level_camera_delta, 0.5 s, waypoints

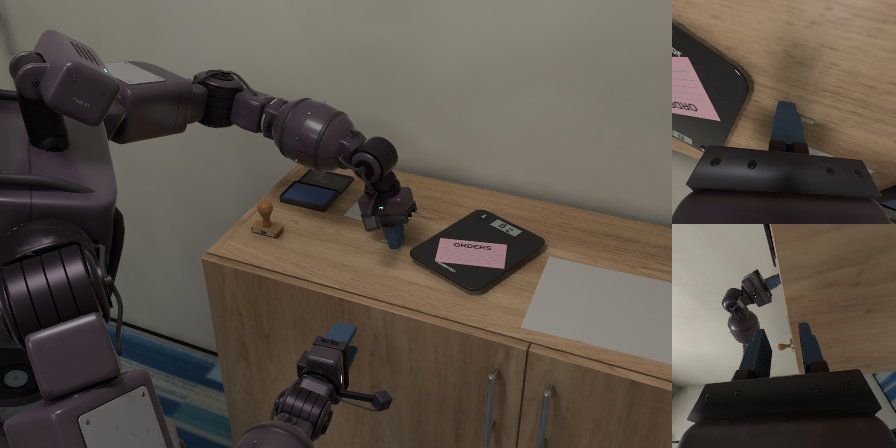R -29 938 1035, 36 1 93, 0 100 -1, 36. L 75 925 1309, 23 97 -10, -87 25 43, 0. Camera 940, -3 56 83, 100 5 0

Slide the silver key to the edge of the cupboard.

R500500500 L498504496499457497501
